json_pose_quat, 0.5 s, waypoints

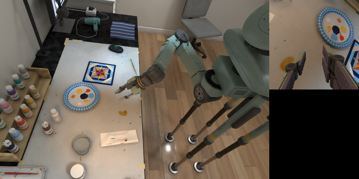R 684 -15 143, 61 -1 -79, 46 -81 37, 33. Camera 727 544 907, -12 -62 -78, -99 2 14
{"arm": {"position": [0.684, -0.015, 0.143], "rotation": [0.104, 0.901, 0.290, 0.306], "gripper": 0.033}}

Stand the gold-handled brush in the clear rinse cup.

{"arm": {"position": [0.658, -0.154, 0.149], "rotation": [0.245, 0.810, 0.491, 0.206]}}
